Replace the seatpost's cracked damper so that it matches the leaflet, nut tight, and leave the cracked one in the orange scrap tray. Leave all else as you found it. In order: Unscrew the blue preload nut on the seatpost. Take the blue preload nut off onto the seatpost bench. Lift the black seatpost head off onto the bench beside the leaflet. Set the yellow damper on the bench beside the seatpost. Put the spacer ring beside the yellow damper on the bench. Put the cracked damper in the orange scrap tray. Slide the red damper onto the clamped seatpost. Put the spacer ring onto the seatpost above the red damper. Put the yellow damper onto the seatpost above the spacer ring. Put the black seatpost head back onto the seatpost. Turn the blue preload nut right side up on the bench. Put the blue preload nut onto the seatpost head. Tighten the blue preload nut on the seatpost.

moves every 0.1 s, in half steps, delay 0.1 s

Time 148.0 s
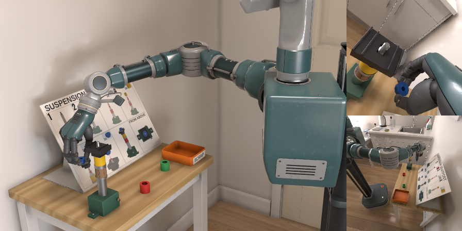C521 R431646535500600500443500418020t515528624i524563625m506564625r489543556l478541551e516586590

R502604498e490548492
R502590498
R502572498
R502540498
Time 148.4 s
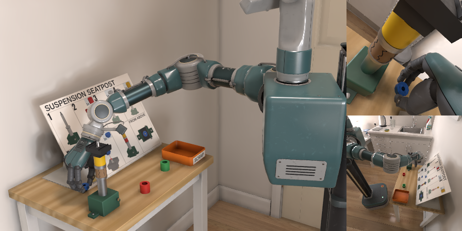C521 R431667535500600500443500418020t515528624i524563625m506564625r489543556l478541551e515596589

hold
Rm500492497
R502498498
hold
hold
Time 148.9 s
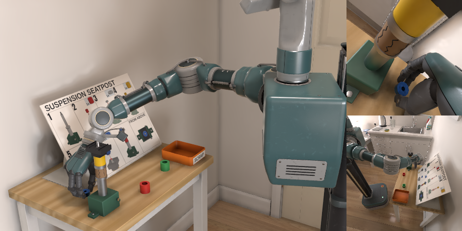C521 R431670535499600500442500418020t515528624i524563625m506564625r489543556l478541551e514599589

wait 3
R502512498
R502526498
R502528496
R500520496t501509498i499496499m500494498
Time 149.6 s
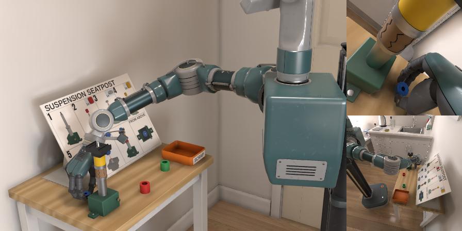C521 R431673535500600500442500418020t515528624i524563625m506564625r489543556l478541551e514601588

R502510498t500503499i500499499m500498499
Rt500499500i500501500m500501500
Ri500502500m500502500
Rt500498500i500502500m500502500
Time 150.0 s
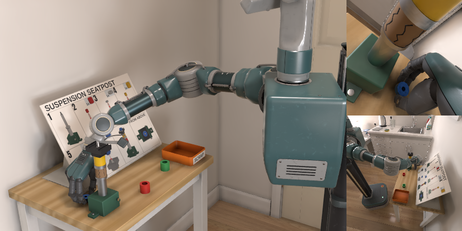C521 R431675535499600500442499418022t515527624i524564625m506565625r489543556l478541551e514602588

Rt500497500i500503500m500503500
Rt500493500i500507500m500507500r500499501l500499501
Rt500492501i500508501m500508501r500499502
Rt500492501i500509501m500507501r500498506l501498505
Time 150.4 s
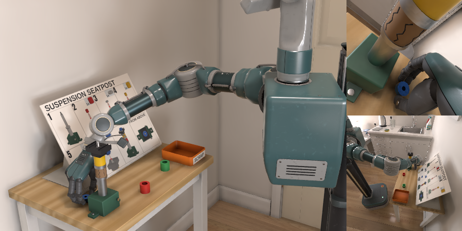C521 R431675535499600500442500418029t515524624i524568624m506570625r490542556l478541551e514602588

Rt501494501m500505501r500499504l501499504
Ri500506501r500499507l501498504
Rl501499503
Rt501500500i500502501m500501500r500499504l501500504
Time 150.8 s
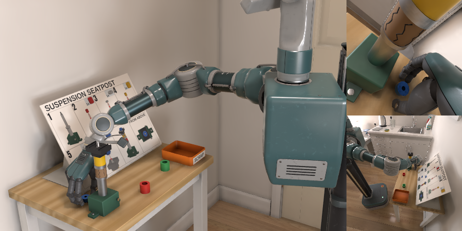C521 R431675535499600500442499418040t515519624i523573625m506574625r490541563l478539557e514602588

Rt500506499i500499500m500498499l500501502
Rt500512498i500496499m500495498r500500498l500501499
R504500498t501516497i500494499m500493498l501500497
R504472498m500494499r500500497l501501497e498482502
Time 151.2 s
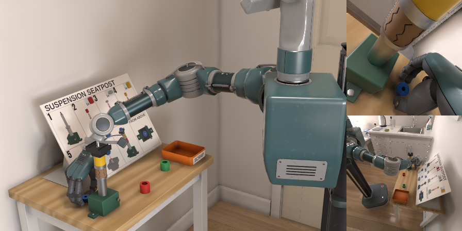C521 R431675535499600500442499418029t515527623i523572625m506571624r490540564l478539558e514602588

R502436498t499492502i500502501m500503502r500500502l500500502e502464506
R502426498t499488502r500500502l500500502e506464508
R502458498t499488502i500504501m500504501r500500502e504482504
Rt500496500i500501500m500501500r500500501l500500501
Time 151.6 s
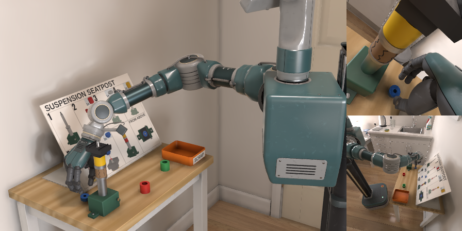C521 R431664535499600500443500418034t515522624i523572625m506572625r490540565l479539558e515596589

hold
Rt500502500
Rt500501500
Ri500501500
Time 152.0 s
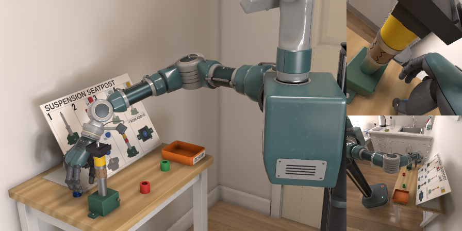C521 R431664535499600500443500418037t515521624i523572625m506573625r490540566l478539559e515596589

R502478498t500499500m500501500
R502448498
R500418498
R500402496e508456504
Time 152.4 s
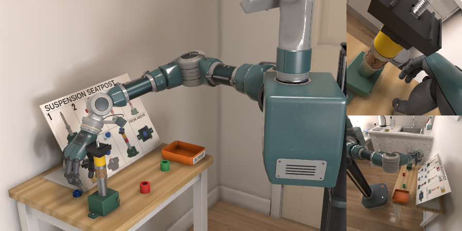C521 R431657535499600500442500418038t515520624i523573625m506574625r490540566l478539559e516594590

R500392496e504448500
R502392496
R504398494
R510406492i500501500
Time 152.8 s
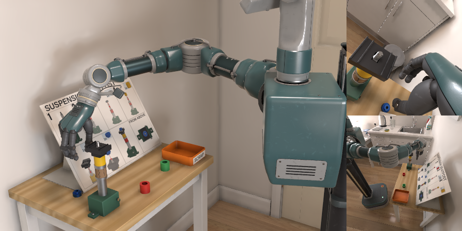C521 R431635535499600501443500418038t515520624i523573625m506574625r490540566l478539559e517584590

R512428491500506500500t500494500i500506500m500506500
R510456490500516500500t500488500i500512500m500511500e512468503
R508478492500526500500t500487500i500513500m500513500
R508486492498532500500
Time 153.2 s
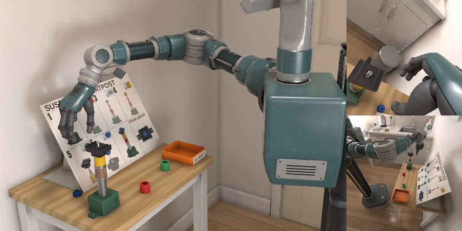C521 R433622533499600501437500423055t515512625i523582626m506582625r490540566l478539559e519576591

R508488492498536500500m500504500
R508488492500536500500
R510488490500536502500
R510490490500536502500
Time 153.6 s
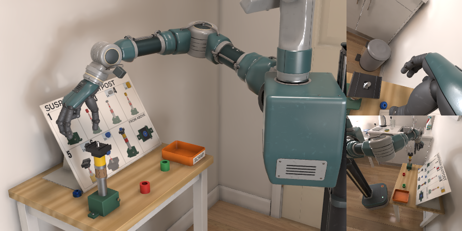C521 R435620532500600500419500442067t515506624i523588625m506588625r490540566l478539559e522571592

R512490491500538500500e508468494
R510490490500538500500e504466490
R511490488500536500500e502472490
R513494489500536500500e501474488
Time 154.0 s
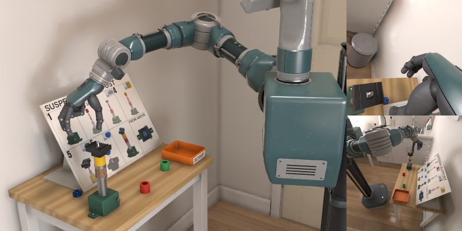C521 R437618531499600500406499466067t515506624i523588625m506588625r490540566l478539559e524564591

R513494489500536500500
R512494491500536500500
R512494491500536500500
R513496489500536500500
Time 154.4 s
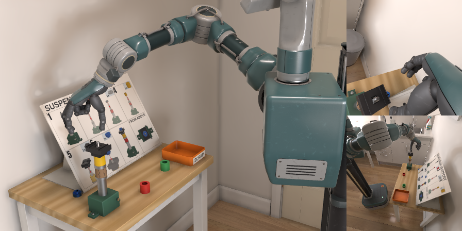C521 R439617529499600500400499492067t515506624i523588625m506588625r490540566l478539559e524559588

R513494489500538500500
R513496489500536500500
R513496489500536500500e489476475
R513496489500536500500e487474471
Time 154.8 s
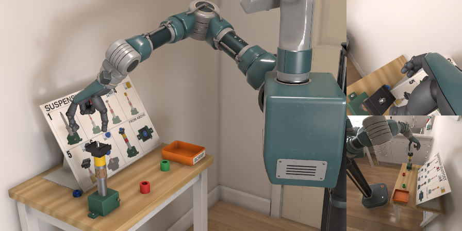C521 R441616528500600500402500519067t515506624i523588625m506588625r490540566l478539559e522555584

R515496489500536500500
R513498489500536500500
R512500491500536500500
R512502491500534500500
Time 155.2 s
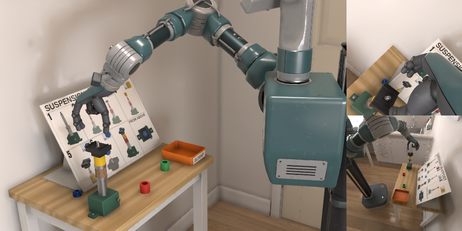C521 R444616526500600500411500545067t515506624i523588625m506588625r490540566l478539559e519550578

R512520491500524500500
R511542488e483508487
R508558492500502498500
R504560496
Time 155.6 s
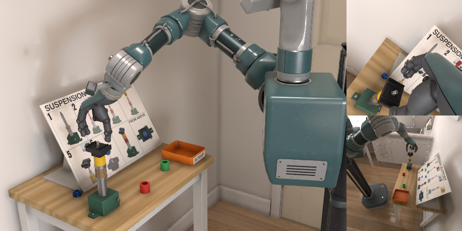C521 R446622524500600500418500557067t515506624i523588625m506588625r490540566l478539559e516550574

R502546498
hold
hold
hold
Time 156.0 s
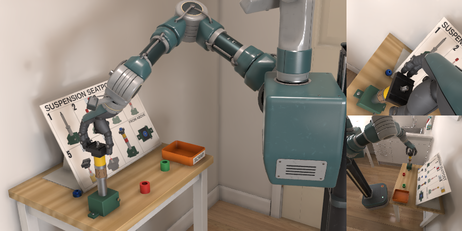C521 R446630524500600500418501557067t515506624i523588625m506588625r490540566l478539559e513554574

R502498498t500501500m500499500
Rt500505500i500495500m500495500
hold
Rt500505500i500495500m500495500
Rt500504500i500495500m500495500
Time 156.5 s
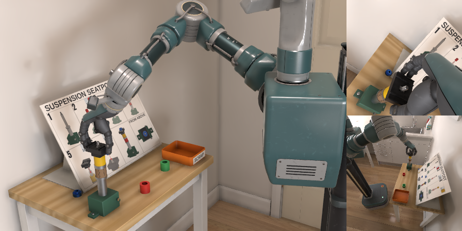C521 R446630524500600500418501557059t515510624i523584625m506584625r490540566l478539559e513554574

Rt500499500i500495500m500495500
Ri500495500m500495500
Ri500495500m500500499
Rt500503500i500499500m500499500
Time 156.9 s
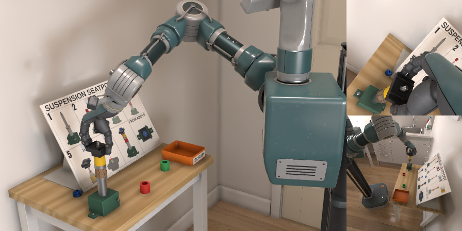C521 R446630524500600500418500557054t515509624i523579625m506579626r490540566l478539559e513554574

Rt500510499i500498499m500497499r500500498l501500499
Rt501515499i500495499m500493499r500500497l501500497
R502480496t501515498i499493499m500493498r500500497
R502452498t501515498i499491499m500491498r500500497l501500497
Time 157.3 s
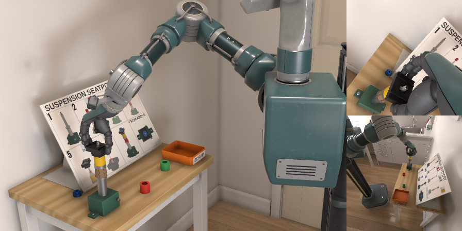C521 R446630524500600500418501557052t515512624i524578625m506579625r490540564l479539558e513554574

R502430500r500500497e522470501
R504422504r500500497l501501498e526468501
R509444522r500500497l500500498e529482517
R514480549e534502538
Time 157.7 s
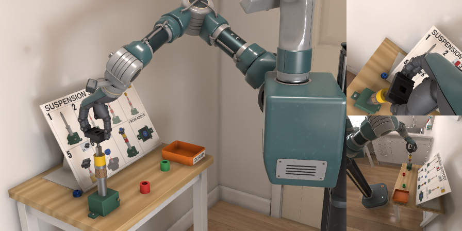C521 R446617525500600500418500557051t515512624i523578625m507578625r490540561l479540555e517548575

R521512573t501516499r500501497l500500498e542520554
R526532589e549534564
R528548591e551540564
R528560585i500493499r500501499l500501499e547550560
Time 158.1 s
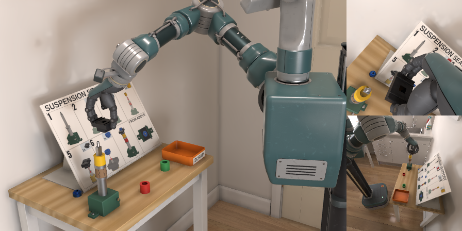C521 R450618539500600500418500557051t515511624i523577625m507578625r490541557l479540552e527551585

R525574573e537570558
R519586563e528576549
R516596549r499501499l500501499e518580539
R512602535
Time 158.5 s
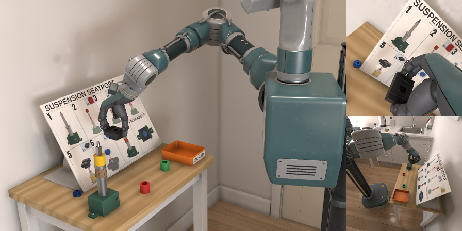C521 R454633557500600499418500557051t515512625i524578625m507578625r490541557l478541551e535564597

R509606520502500500500
R506608508e486564507
R504598502e484562503
R502580500e488546501
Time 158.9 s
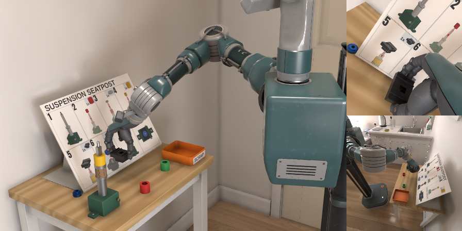C521 R456656562500600500418500557051t515512625i524578625m507578625r490542556l478542551e534578601

R502548498e492524500
R502518496
R502500496
hold
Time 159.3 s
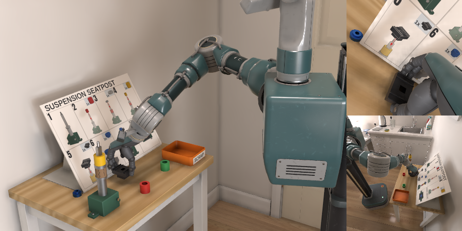C521 R456668562500600500418500557051t515512625i524577625m507578625r490542556l478542551e532585601

hold
R500506498
R500520500
R500526500
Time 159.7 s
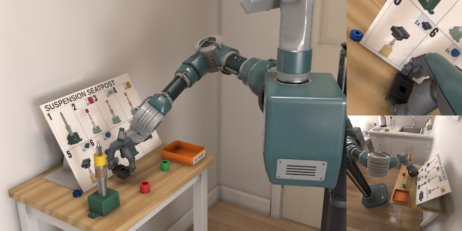C521 R456668562500600500418500557051t515512625i524578625m507578625r490542556l478542551e531585601

R502522500t501515498r500501500
R502512498t500507500i499497500m500496500
R502504498t500499500i500501500m500501500r500499500
Rr500499500
